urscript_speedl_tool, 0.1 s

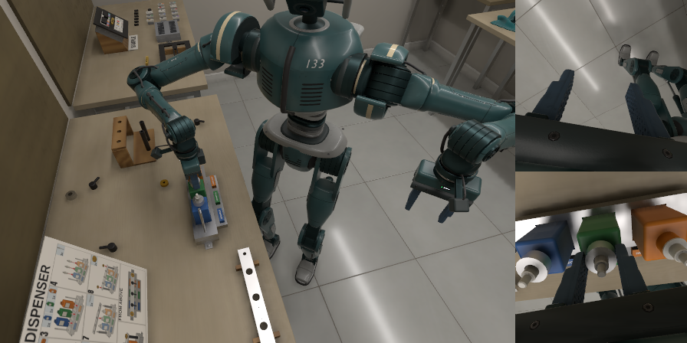R -211 734 624, 1 100 0, -33 0 94, 32. L 366 578 396, 0 100 1, -87 -1 49, 60. Base. Camera 1687, -1 74 67, 100 2 0

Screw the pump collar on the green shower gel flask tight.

speedl(in_tool([-0.005, 0.000, 0.011, 0.01, 0.00, 1.19]), a=5) # right
rq_move(194) # right
speedl(in_tool([0.000, 0.000, 0.000, 0.00, 0.00, 0.00]), a=5) # left
rq_move(117) # left
set_base([0.000, 0.000, 0.00])
